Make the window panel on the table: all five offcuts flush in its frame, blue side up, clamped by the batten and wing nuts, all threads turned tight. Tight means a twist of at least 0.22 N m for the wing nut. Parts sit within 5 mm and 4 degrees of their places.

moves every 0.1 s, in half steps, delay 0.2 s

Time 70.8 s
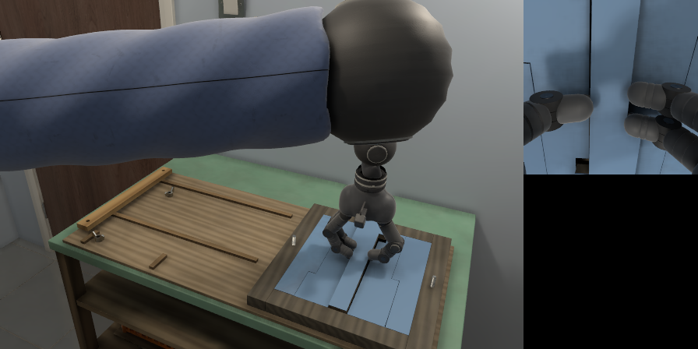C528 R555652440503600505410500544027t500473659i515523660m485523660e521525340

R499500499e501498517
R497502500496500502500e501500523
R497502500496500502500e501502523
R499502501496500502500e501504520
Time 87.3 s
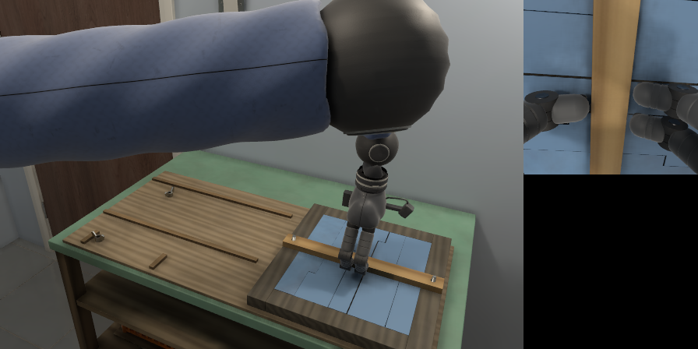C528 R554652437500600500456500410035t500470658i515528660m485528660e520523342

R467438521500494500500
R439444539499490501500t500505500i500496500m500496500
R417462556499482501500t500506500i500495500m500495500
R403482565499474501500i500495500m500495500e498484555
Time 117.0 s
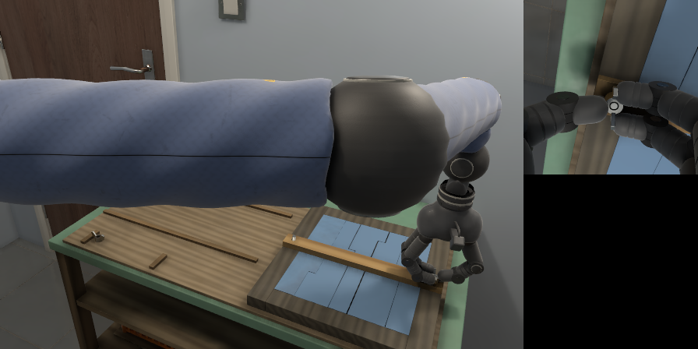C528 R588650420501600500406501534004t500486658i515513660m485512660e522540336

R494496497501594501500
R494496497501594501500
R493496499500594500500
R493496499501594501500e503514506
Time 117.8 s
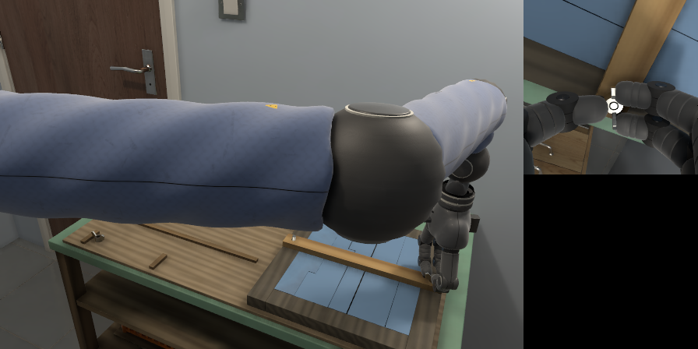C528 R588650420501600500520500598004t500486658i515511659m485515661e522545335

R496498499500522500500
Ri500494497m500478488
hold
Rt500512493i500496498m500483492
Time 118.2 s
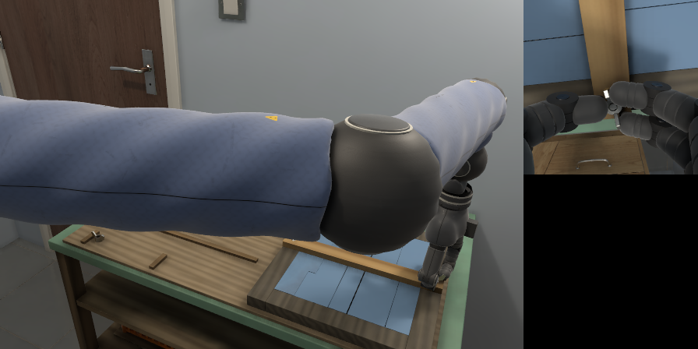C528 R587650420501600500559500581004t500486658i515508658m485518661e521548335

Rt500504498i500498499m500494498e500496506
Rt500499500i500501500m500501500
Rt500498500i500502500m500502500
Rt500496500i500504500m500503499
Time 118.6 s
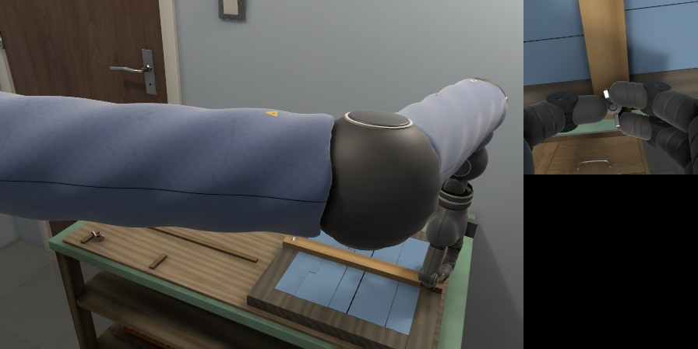C528 R587650420500600500559500581005t500486658i515508658m485518662e521547335

Rt500495500i500505500m500503499
Rt500491500i500513501m500507499
Ri500514501m500507498
Ri500509501m500503499
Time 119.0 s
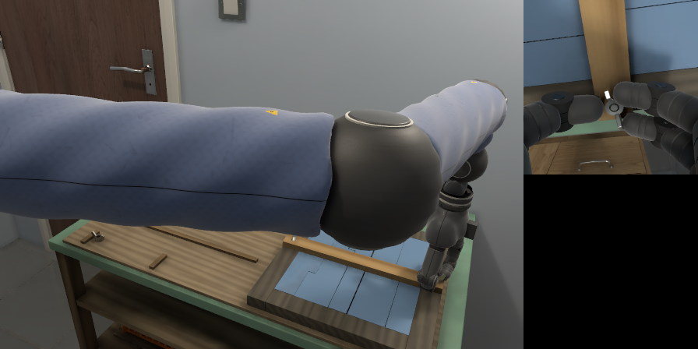C528 R587651420500600500559500580013t500481658i515512658m485522661e521547335

Rm500498500
Rm500496500
Re502494510
R497494500
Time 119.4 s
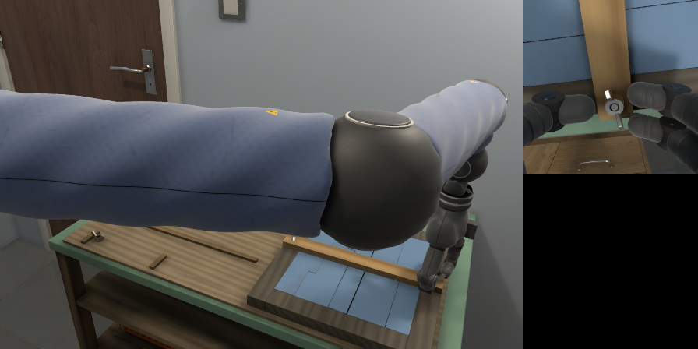C528 R587650420500600500559500580027t500475658i515523659m485526660e521547335

Re502490510
hold
Re500488508
R496492502e502482510
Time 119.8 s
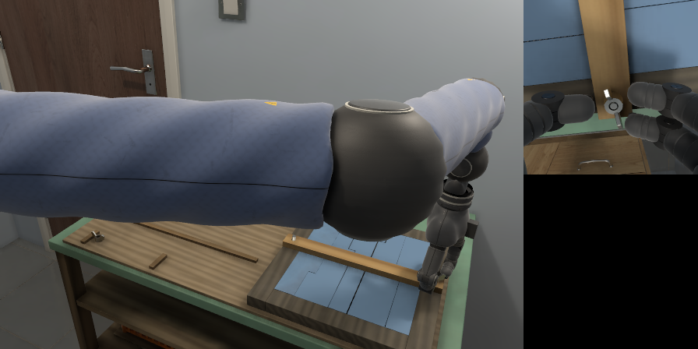C528 R587650420501600500559500581026t500475658i515523659m485524660e522544335

R494470500e500462506
R484448502e499448507
R458440510e496438496
R426448518t500502501i500498501m500498500e493432490
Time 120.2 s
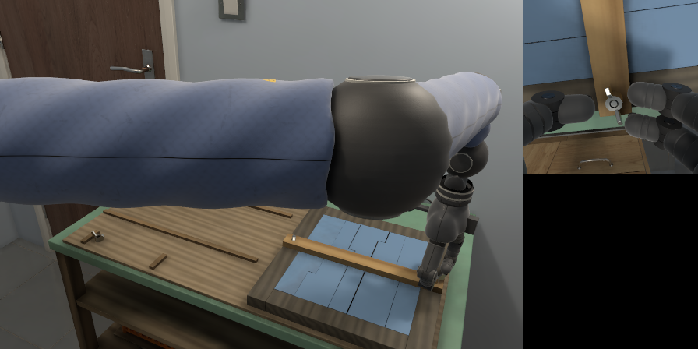C528 R587646420501600500559500581026t500475658i515523659m485524660e521539335

R407468520t500503499i500498500m500497499e491438489
R396484523t500502500i500498500m500498500e493458488
R392496525501498501500t500504498i500496499m500496499e497488486
R393498526t500499500i500500501m500500501e500504489
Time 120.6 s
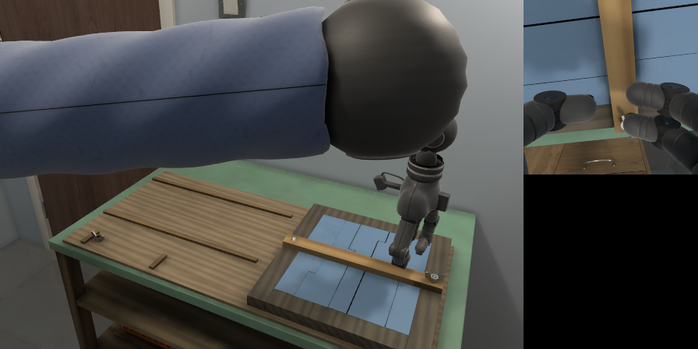C528 R571638424502600500559499581022t500477658i515522660m485522660e520524332

R393498526t500500501e500504494
R392498525501498501500t500499501i500501500m500501500e500504500
R392496525e502508504
R392496525501498501500e502506510
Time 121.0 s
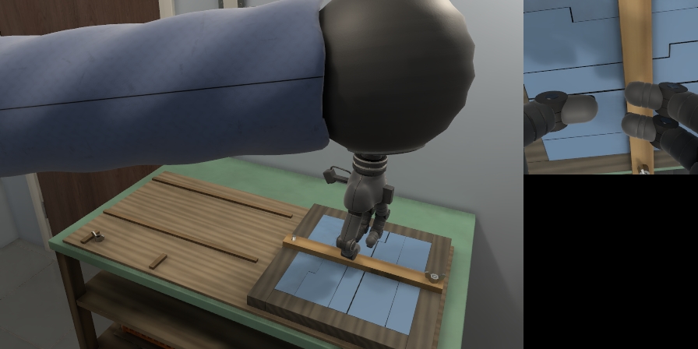C528 R548638430502600501558498581021t500477658i515521660m485521660e519521328

R393498526e502502516
R392498527501498501500e502500521
R393498526
R392498525500496503500
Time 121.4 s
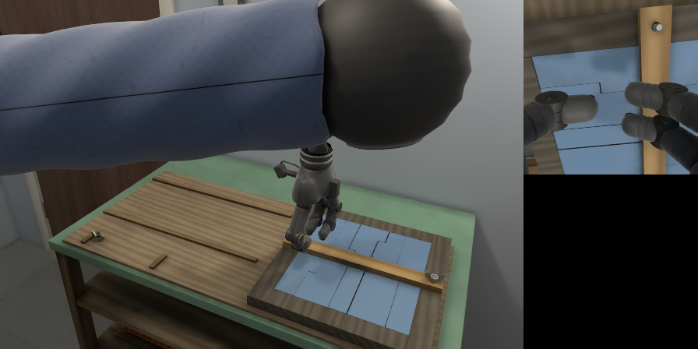C528 R524638435502600502557497582021t500478658i515521660m485521660e519521330

R392498525
R395496527501498501500e503498541
R393498526e502494548
R393496526501498501500e500500555
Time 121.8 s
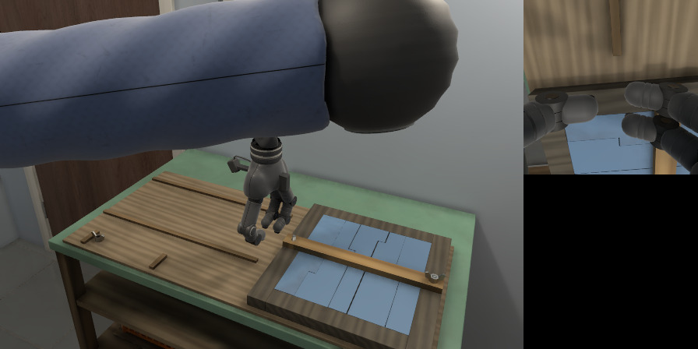C528 R501638441502600502556497583021t500478658i515521660m485521660e520521337

R393498526501496501500e499500559
R395498525
R395498525501498501500
R393498526500498500500
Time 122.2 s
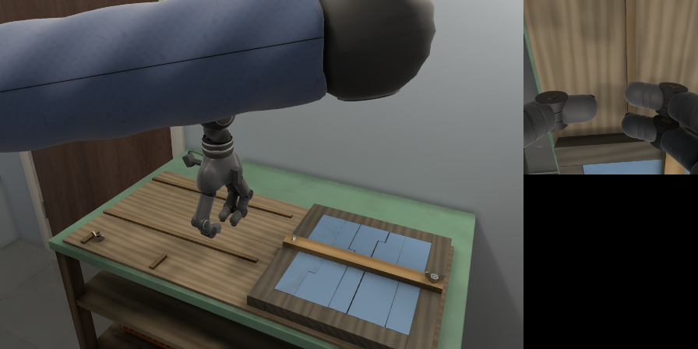C528 R478638447502600503554496584021t500478658i515521660m485521660e520518350

R393496526500498500500e490496584
R399498523501498501500e486496580
R428498515501498501500e489498553
R462498508
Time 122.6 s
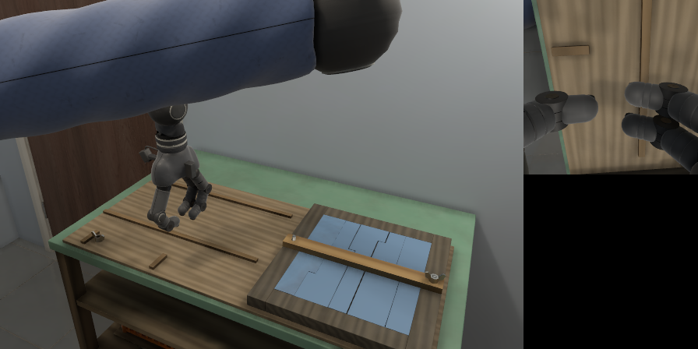C528 R456638452503600504553496585021t500478658i515521660m485521660e518518368

R477496504
R480496503e502518507
R478498506e503532511
R475500506500498500500e509566508
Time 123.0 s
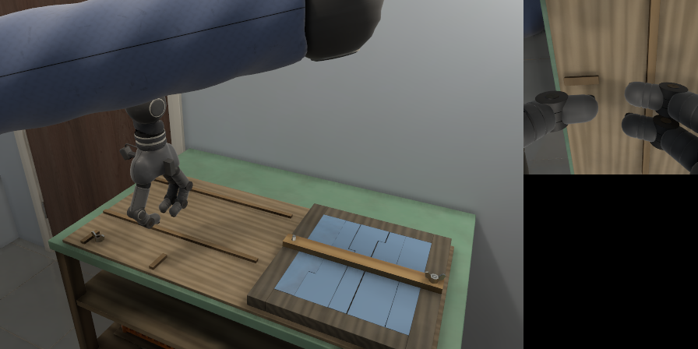C528 R447638454502600504552495585021t500478658i515521660m485521660e516517378

R476500508e513606504
R486500503e512602493
Re507558493
hold
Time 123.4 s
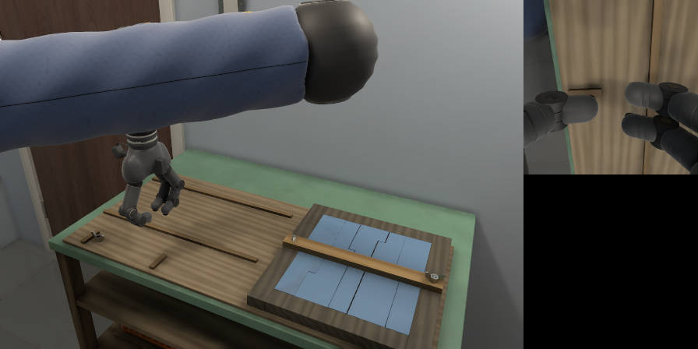C528 R442638456502600504552496585021t500478658i515521660m485521660e517530381

hold
hold
hold
hold
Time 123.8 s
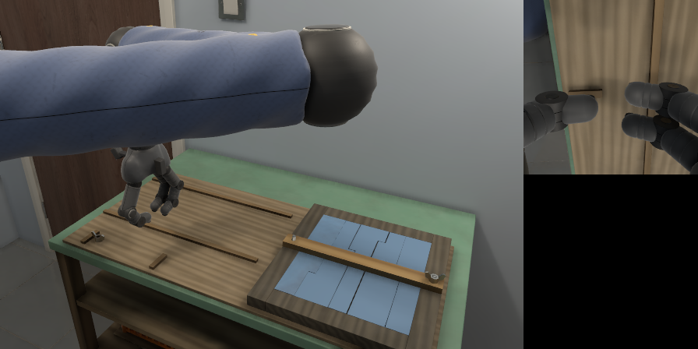C528 R442638455502600504552496585021t500478658i515521660m485521660e518537381

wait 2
R479500505500484500500e498480511
R461502510500466500500e490456531
R456502511500442500500e481420537
R459504508500422500500e474390536
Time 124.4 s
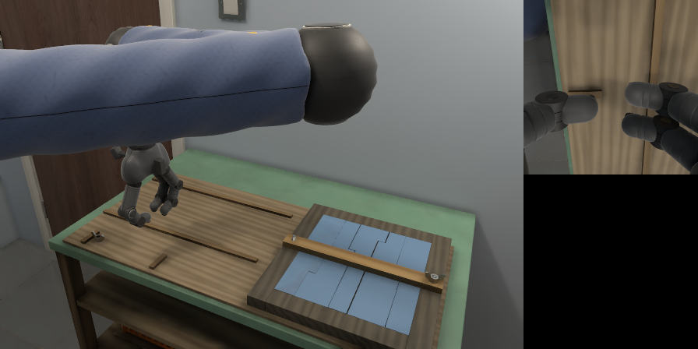C528 R441638456502600504548496588021t500478658i515521660m485521660e517535382

R466498507500412500500e475406529
R469498507501410501500e485456516
R470500505500410503500e493490510
R470502505499410501500e496504516
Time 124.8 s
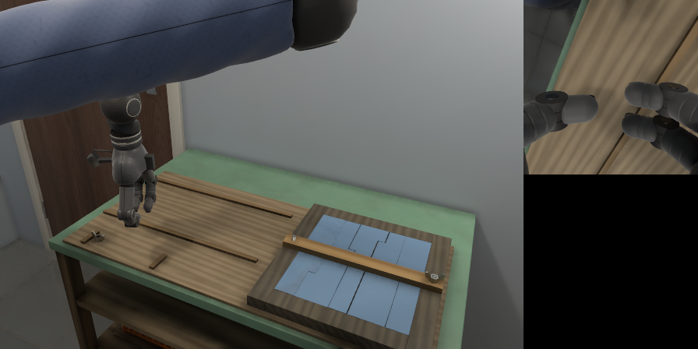C528 R433639458500600505496496600021t500478658i515521660m485521660e512515393

R469502507500412500500e495506520
R468502508500412500500e492500523
R469502507500410500500e489494523
R471502508500410500500e491498524
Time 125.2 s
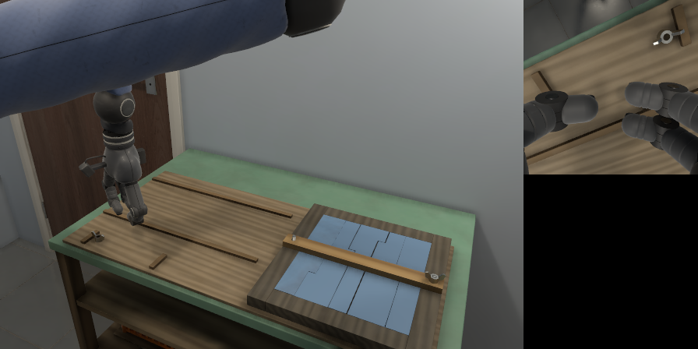C528 R427640459497600503434495575021t500478658i515521660m485521660e509514398

R471502508501412501500e487498526
R471502508501412501500
R469504507500412500500
R471504508500412500500e480496536
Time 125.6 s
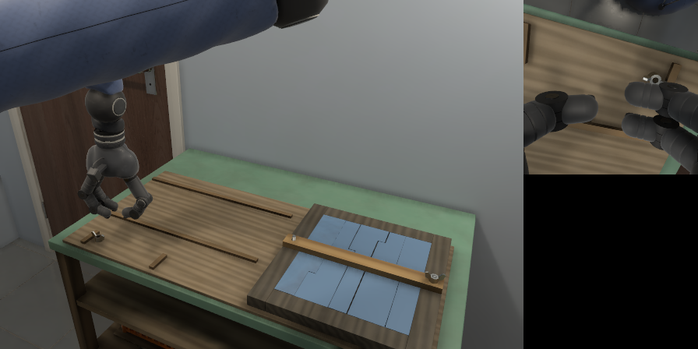C528 R420641461495600501402495517021t500478658i515521660m485521660e506512405

R471506508500410500500e479492537
R469506507500410500500e479496537
R466512507500410500500e477500542
R466520507500416500500e479510543
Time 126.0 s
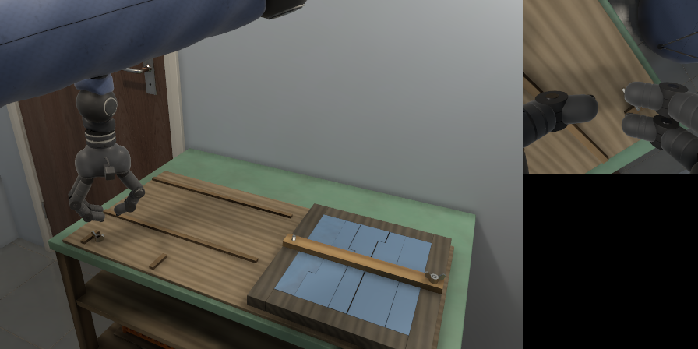C528 R414643463495600498413495452021t500478658i515521660m485521660e501511414

R472532507500438500500e488540536
R479542505501464501500
R487530502501482501500
R494510500
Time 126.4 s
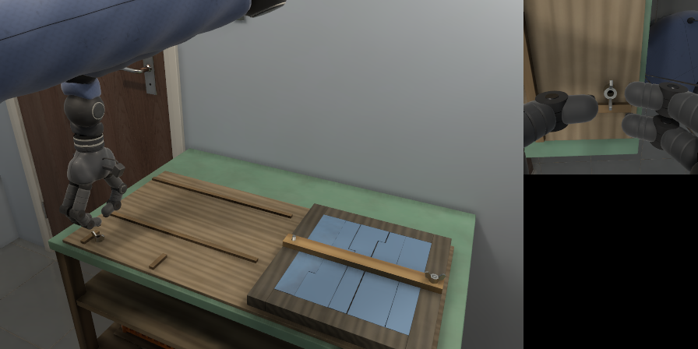C528 R408647464497600495455495411021t500478658i515521660m485521660e496514424

R497498500501500499500
hold
R497500500
R499516501500494500500
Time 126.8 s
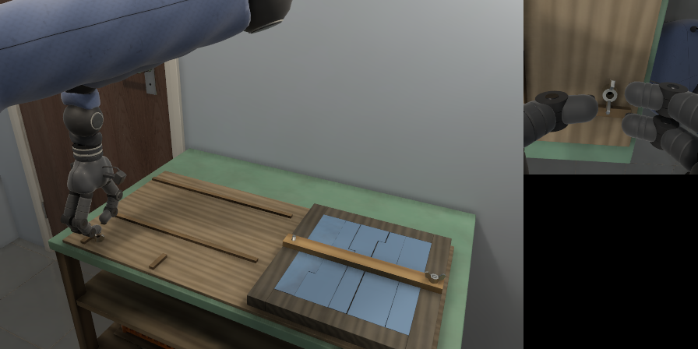C528 R406652464497600496463495407021t500478658i515521660m485521660e495518426

R497530500499486499500
R496534502500488497500
R496530502501492499500
R497522500
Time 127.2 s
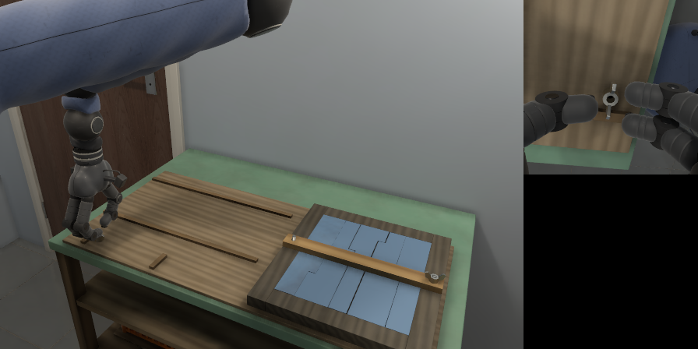C528 R406655464498600495467495406021t500478658i515521660m485521660e495521427

R499516499
hold
hold
hold
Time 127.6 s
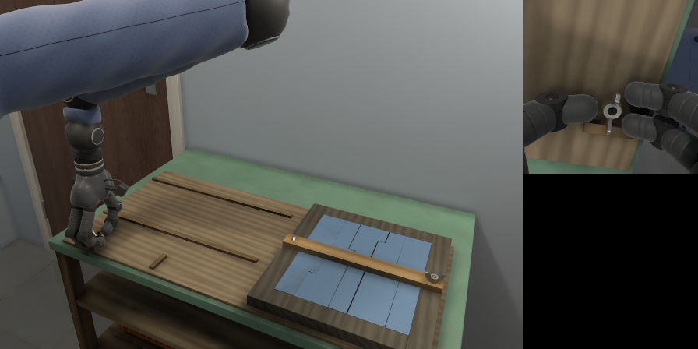C528 R406661465498600496470495405021t500478658i515521660m485521660e494525429

hold
hold
R497500500
Rt500499501
R497500497
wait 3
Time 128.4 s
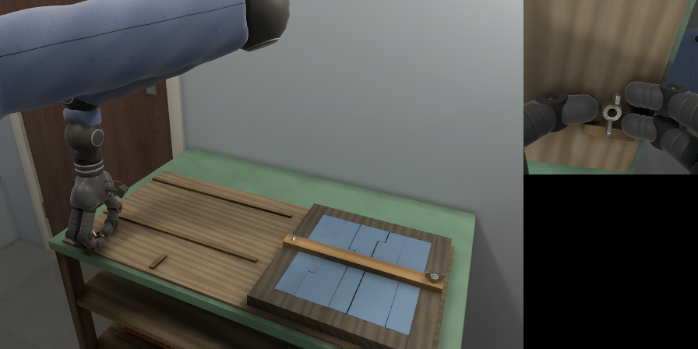C528 R406661465499600496470496405021t500477658i515521660m485521660e495526429

R497500500t500505500i500495500m500495500
hold
hold
Rt500503500i500495500m500495500
Rt500503500i500495500m500495500
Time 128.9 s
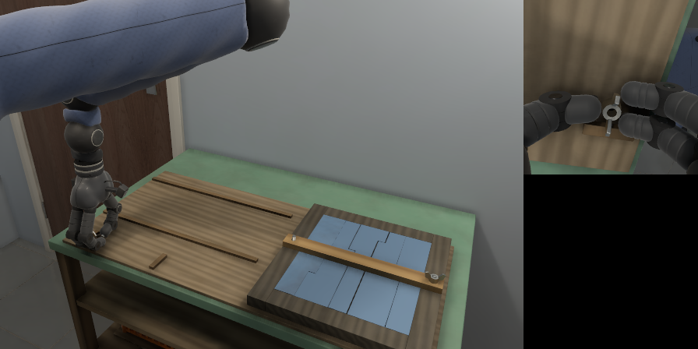C528 R406661465499600496470496405014t500481658i515517660m485517660e495526429

Rm500495500
Rt500498500i500495500m500500499
Rt500500499i500500499m500499499
Rt500502499i500500499m500498499
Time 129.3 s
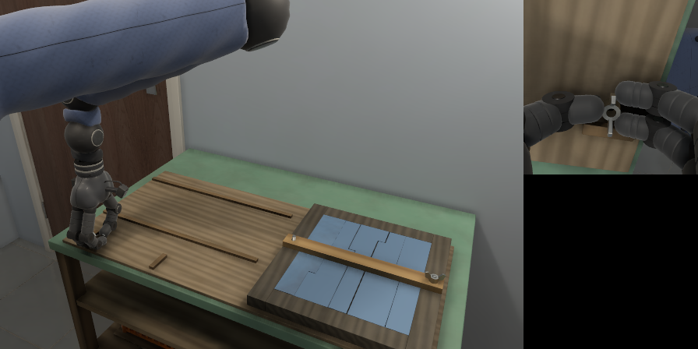C528 R406661464498600496471496405008t500483658i515513660m485514660e495526429

Rt500504498i500499498m500496498
Ri500498499
Rt500504498i500497499m500495498
Rt500503499i500498500m500496499
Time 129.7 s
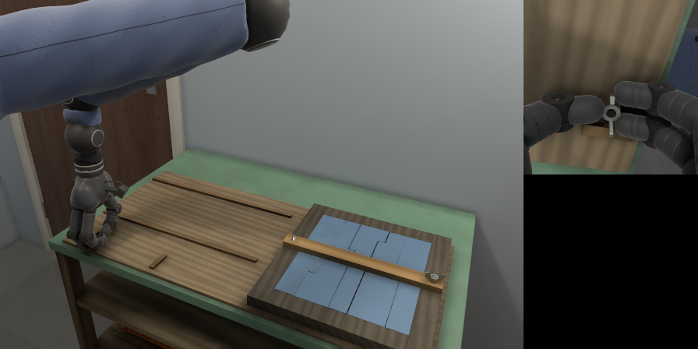C528 R406661464498600496470496405008t500483658i515512659m485515660e495526429

Ri500499500
hold
R497488500i500499499
R497470500t500504499i500498499m500495498
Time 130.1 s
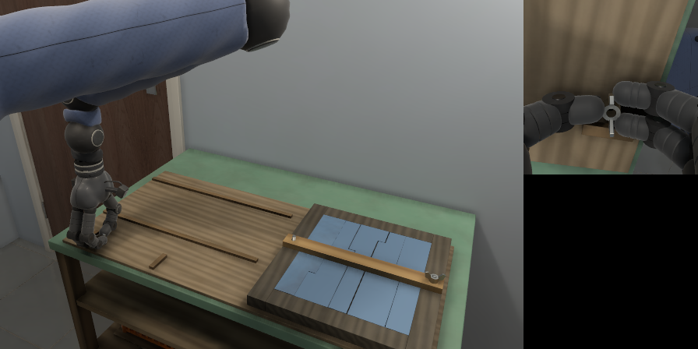C528 R406661464498600496470496405007t500483658i515511659m485514660e495526429

R497448500t500502499i500499499m500497498e500456489
R500426500t500503499i500499500m500496498e498438482
R516418498
R542426496m500495498
